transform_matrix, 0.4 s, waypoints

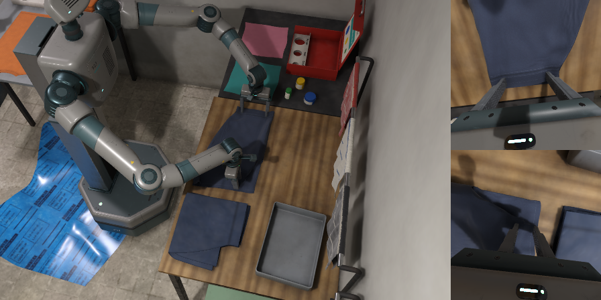R 724 -196 827, 10 0 -99, 0 -100 0, 40. L 725 210 819, 0 -1 -100, -100 0 0, 108. Base. Camera 899 -1053 2436, -14 53 -84, 98 22 -2
right matrix: 0.995 -0.003 0.104 0.724 -0.003 -1.000 -0.002 -0.196 0.104 0.001 -0.995 0.827; gripper: 0.040
left matrix: 0.001 -1.000 -0.002 0.725 -1.000 -0.001 -0.007 0.210 0.007 0.002 -1.000 0.819; gripper: 0.108
base: 0.000 0.000 0.000

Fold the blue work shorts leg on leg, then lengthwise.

right matrix: 0.995 -0.002 0.104 0.724 -0.002 -1.000 -0.001 -0.196 0.104 0.001 -0.995 0.818
left matrix: 0.002 -1.000 -0.002 0.725 -1.000 -0.002 -0.006 0.210 0.006 0.002 -1.000 0.817
